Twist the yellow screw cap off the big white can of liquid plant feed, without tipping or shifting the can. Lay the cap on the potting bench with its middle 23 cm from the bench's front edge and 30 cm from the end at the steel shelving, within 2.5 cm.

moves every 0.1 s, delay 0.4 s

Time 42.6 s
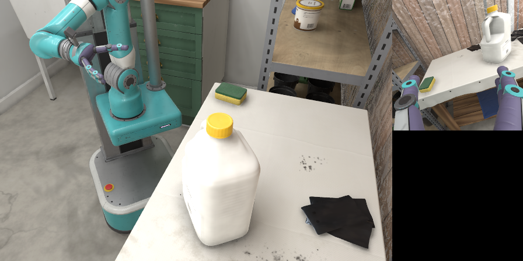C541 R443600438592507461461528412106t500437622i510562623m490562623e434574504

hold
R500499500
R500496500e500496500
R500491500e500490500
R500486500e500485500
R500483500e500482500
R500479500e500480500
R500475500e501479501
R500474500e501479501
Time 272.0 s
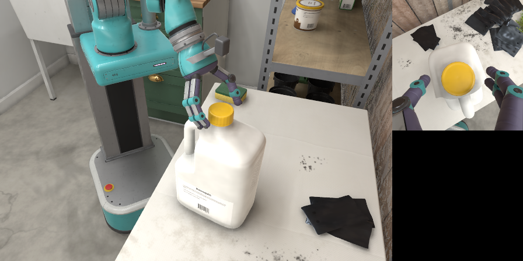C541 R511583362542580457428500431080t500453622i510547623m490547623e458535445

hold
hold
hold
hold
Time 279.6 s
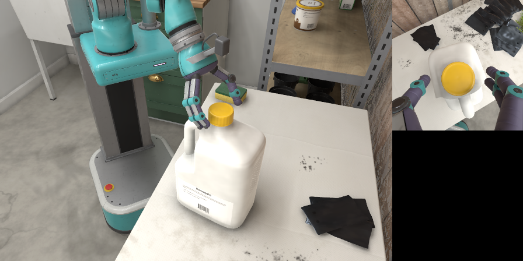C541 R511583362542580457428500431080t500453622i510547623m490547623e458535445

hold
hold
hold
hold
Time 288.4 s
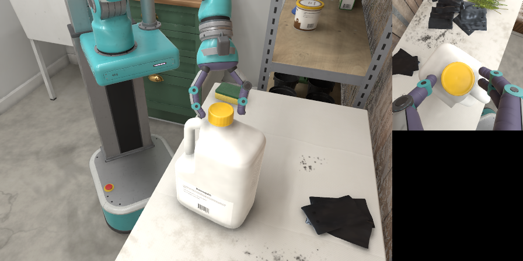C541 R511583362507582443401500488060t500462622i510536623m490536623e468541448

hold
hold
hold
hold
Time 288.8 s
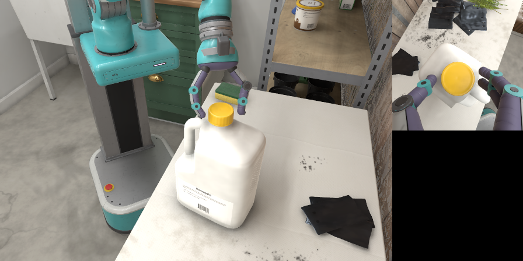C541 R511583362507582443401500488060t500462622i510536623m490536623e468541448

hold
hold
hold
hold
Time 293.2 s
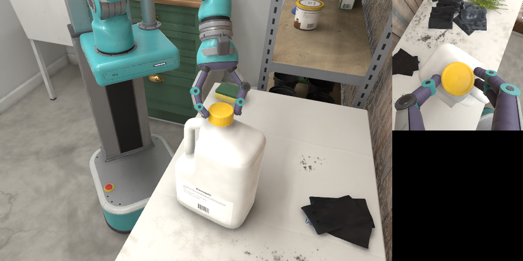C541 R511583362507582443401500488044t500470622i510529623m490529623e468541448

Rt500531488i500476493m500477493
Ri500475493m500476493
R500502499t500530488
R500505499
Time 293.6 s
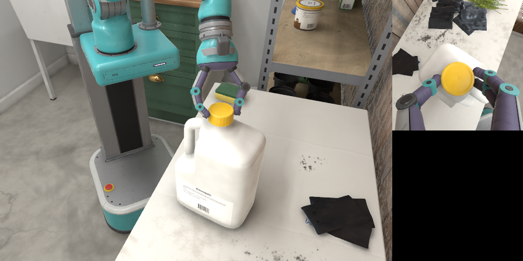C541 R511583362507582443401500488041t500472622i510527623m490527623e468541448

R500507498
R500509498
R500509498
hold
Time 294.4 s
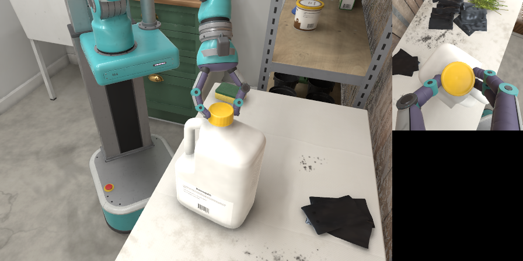C541 R511583362507581442401500488039t500473622i510527623m490526622e468541448

hold
hold
hold
hold
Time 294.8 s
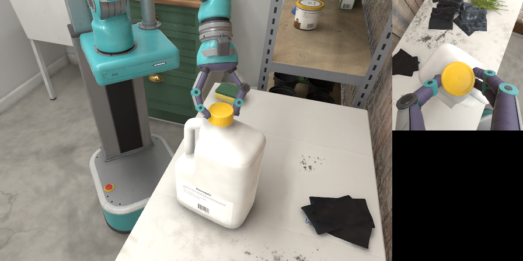C541 R511583362507581442401500488039t500473622i510527623m490526622e468541448

hold
hold
hold
hold
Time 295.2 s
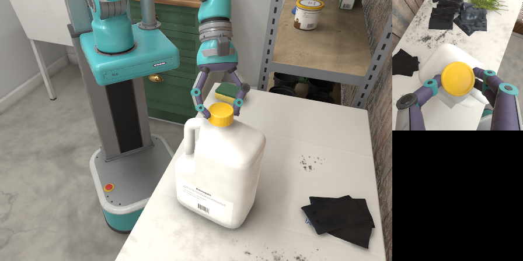C541 R511583362507581442401500488039t500473622i510527623m490526622e468541448

hold
hold
hold
hold
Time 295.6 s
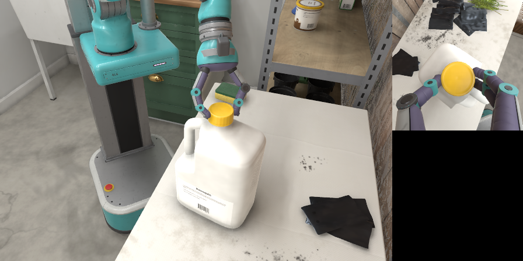C541 R511583362507581442401500488039t500473622i510527623m490526622e468541448

hold
R500509498502497500500
R499509498502494500500
R499509498501492501500
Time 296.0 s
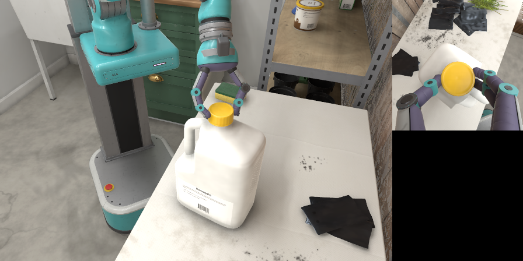C541 R511583362507581442401500488039t500473622i510527623m490526622e468541448

R499508498501492501500
R500508498501494500500
hold
hold
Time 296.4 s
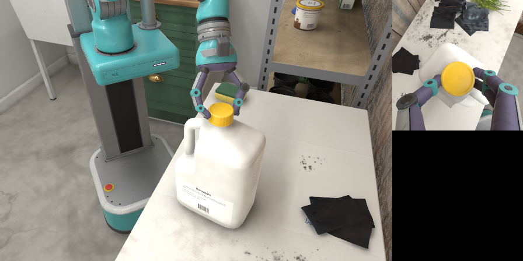C541 R511583362510581443401500483039t500473622i510527623m490526622e467539448

hold
hold
hold
hold
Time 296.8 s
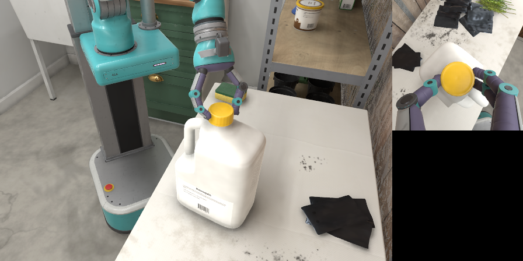C541 R511583362513581443402501478039t500473622i510527622m490526622e466538448

hold
hold
hold
hold
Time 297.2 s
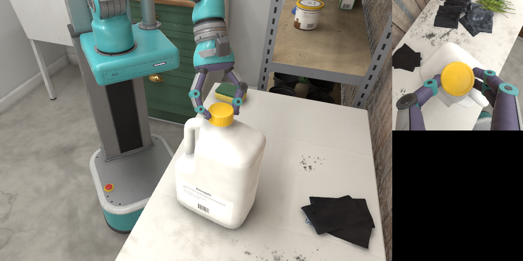C541 R511583362513581443402501478039t500473622i510527622m490526622e466538448

hold
hold
hold
hold
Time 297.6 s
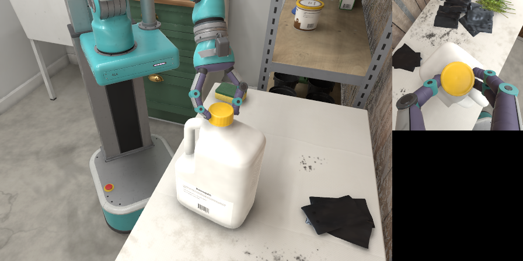C541 R511583362513581443402501478039t500473622i510527622m490526622e466538448

hold
hold
hold
hold
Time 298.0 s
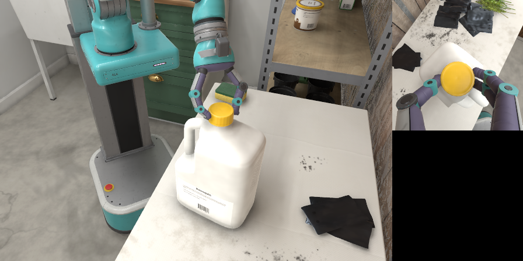C541 R511583362513581443402501478039t500473622i510527622m490526622e466538448

hold
hold
hold
hold
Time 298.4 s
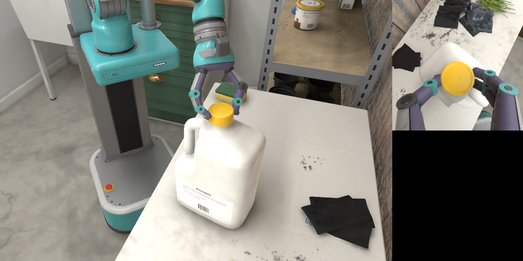C541 R511583362513581443402501478039t500473622i510527622m490526622e466538448

hold
Ri500476492m500478494
hold
hold
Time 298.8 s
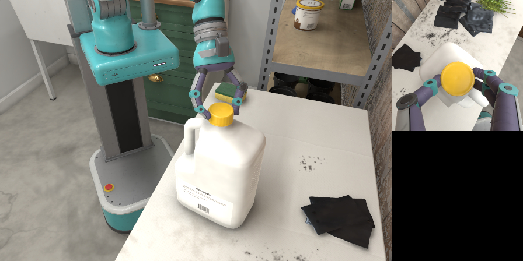C541 R511583362513581443402501478039t500473622i510527622m490526622e466538448

hold
hold
hold
hold
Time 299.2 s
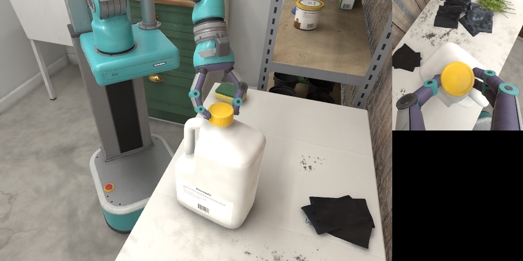C541 R511583362513581443402501478039t500473622i510526622m490526622e466538448

hold
hold
hold
hold
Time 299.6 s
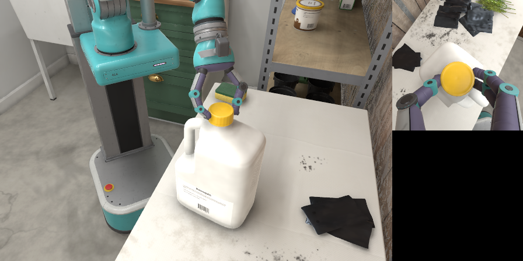C541 R511583362513581443402501478039t500473622i510526622m490526622e466538448

hold
hold
hold
hold
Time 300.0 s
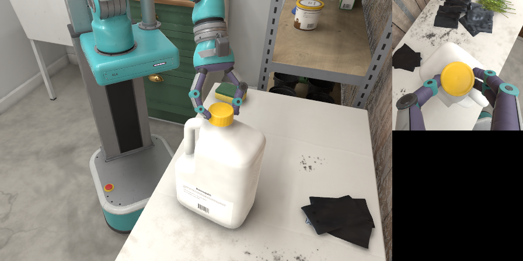C541 R511583362513581443402501478039t500473622i510526622m490526622e466538448

hold
hold
hold
hold
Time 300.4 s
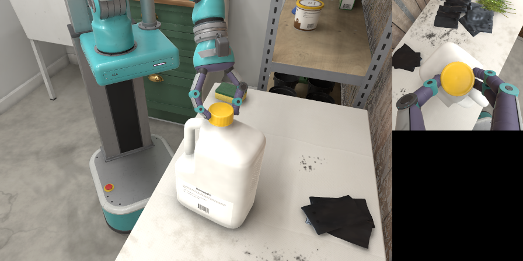C541 R511583362513581443402501478039t500473622i510526622m490526622e466538448

hold
hold
hold
hold
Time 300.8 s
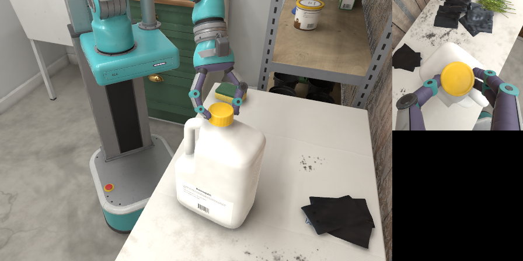C541 R511583362513581443402501478039t500473622i510526622m490526622e466538448

hold
hold
hold
hold
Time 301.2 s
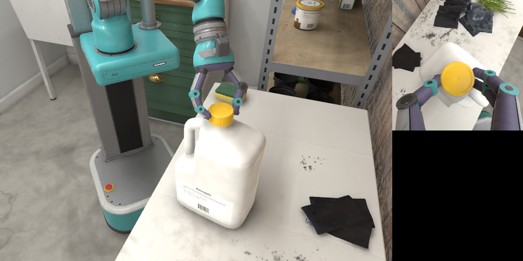C541 R511583362513581443402501478039t500473622i510526622m490526622e466538448

hold
hold
hold
hold
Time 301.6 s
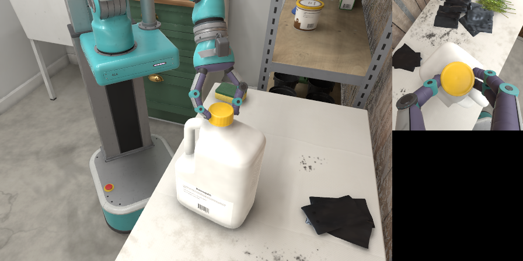C541 R511583362513581443402501478039t500473622i510527622m490526622e466538448

hold
Rt500531487i500476493m500479495
hold
hold
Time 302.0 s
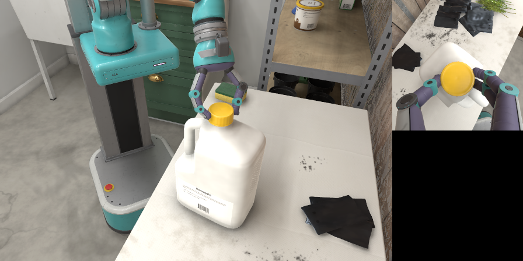C541 R511583362513581443402501478039t500473622i510527622m490526622e466538448

hold
hold
hold
R500508498501496501500
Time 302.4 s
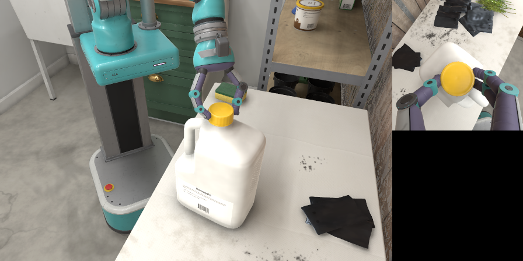C541 R511583362513581443402501478039t500473622i510527622m490526622e466538448

R500508498501494501500
hold
hold
hold
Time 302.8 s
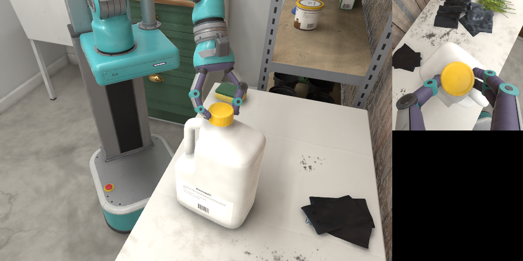C541 R511583362513581443402501478039t500473622i510527622m490526622e466538448

hold
hold
hold
hold
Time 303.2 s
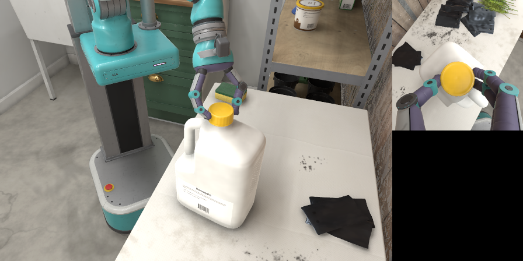C541 R511583362515581444403501476039t500472622i510526622m490525622e466538448

hold
hold
hold
hold
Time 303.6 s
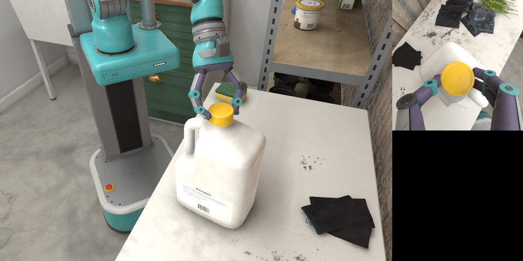C541 R511583362515581444403501476039t500472622i510526622m490525622e466538448

hold
hold
hold
hold
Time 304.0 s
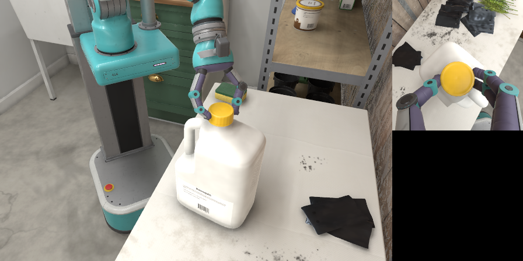C541 R511583362515581444403501476039t500472622i510526622m490525622e466538448

R500508498
hold
hold
hold
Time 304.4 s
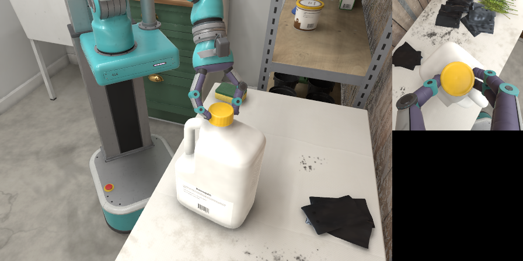C541 R511583362515581444403501476039t500472622i510526622m490525622e466538448

R500508498501495501500
R500508498501493501500
hold
R500508498
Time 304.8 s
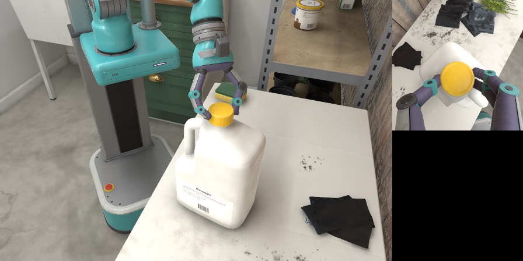C541 R511583362515581444403501475039t500472622i510526622m490525622e466538448

hold
hold
hold
hold
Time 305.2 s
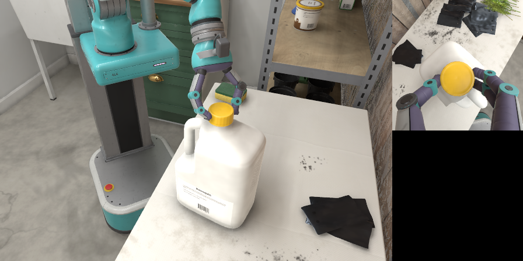C541 R511584362516582445404500472039t500472622i510526622m490525622e465538448

hold
hold
Rm500480496
hold
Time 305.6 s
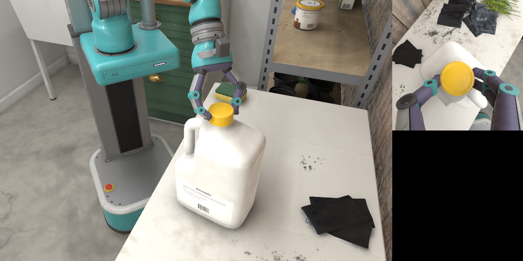C541 R511584362516582445404500472039t500472622i510526622m490525622e465538448

hold
hold
hold
hold
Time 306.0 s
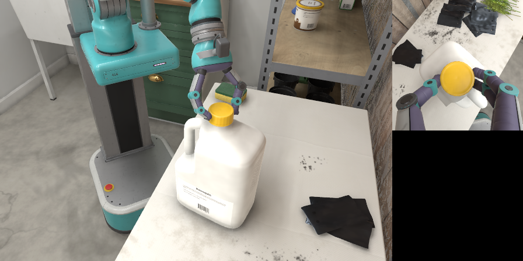C541 R511584362516582445404500472039t500472622i510526622m490525622e465538448

hold
hold
hold
hold
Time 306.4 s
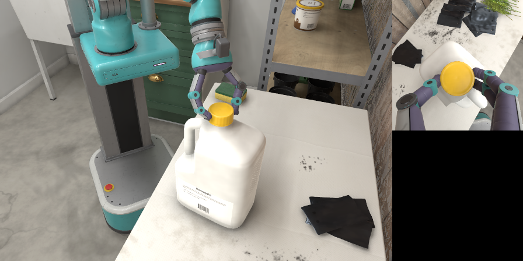C541 R511584362516582445404500472039t500472622i510526622m490525622e465538448

hold
hold
R500508498500495500500
R500508498500493500500
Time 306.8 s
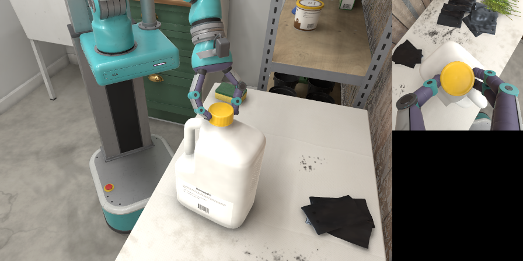C541 R511584362516582445404500472039t500472622i510526622m490525622e465538448

hold
R500508498501496501500
hold
hold
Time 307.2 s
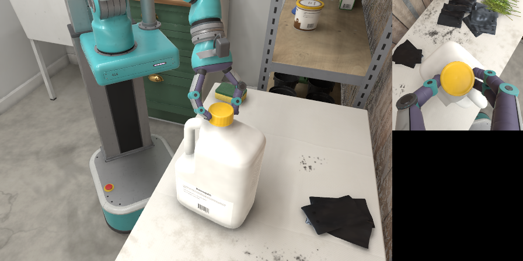C541 R511584362518581445405501470039t500472622i510526622m490525621e464537448

hold
hold
hold
hold
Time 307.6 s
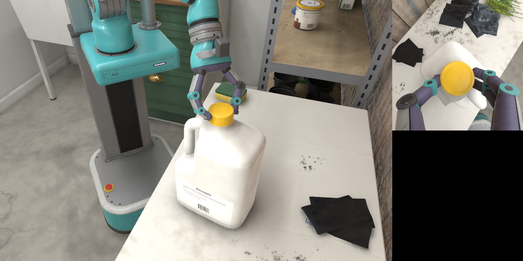C541 R511584362518581445405500469039t500472622i510526622m490525621e464537448

hold
hold
hold
hold
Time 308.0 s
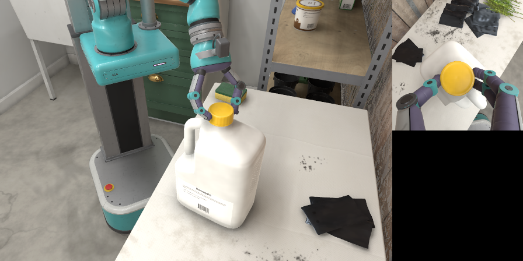C541 R511584362518581445405500469039t500472622i510526622m490525621e464537448

Rt500531486m500481497
hold
hold
hold
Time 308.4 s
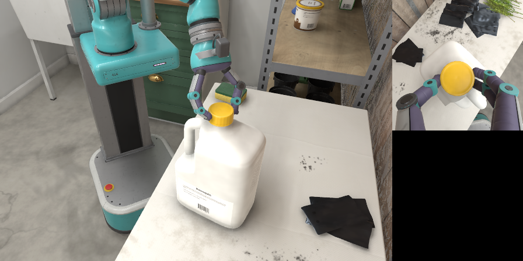C541 R511584362518581445405500469039t500472622i510526622m490525621e464537448

hold
hold
hold
hold
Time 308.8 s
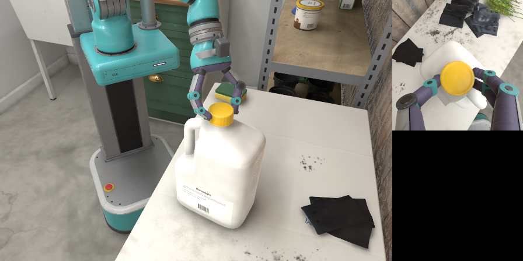C541 R511584362518581445405500469039t500472622i510526622m490525622e464537448

hold
R500508498501495501500
R500508498501493501500
hold
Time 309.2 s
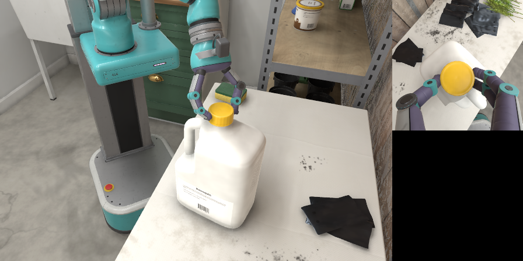C541 R511584362518581445405500469039t500472622i510526622m490525622e464537448

hold
hold
hold
hold
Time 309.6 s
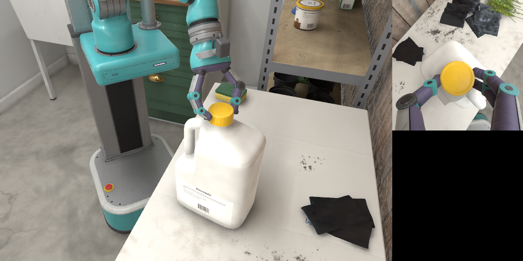C541 R511584362519582446406500466039t500472622i510526622m490525622e464537448

hold
hold
hold
hold
